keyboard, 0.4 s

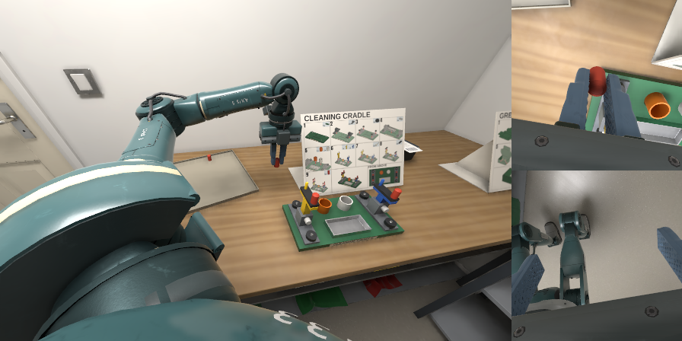R 435 147 -134, 0 100 0, 65 0 -76, 110. L 68 300 450, 0 100 -1, 99 0 15, 16. Base. Head 49 37. Camera 467, 0 60 80, 100 0 0

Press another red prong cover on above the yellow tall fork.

L> d55 r27 s75 e34 x16
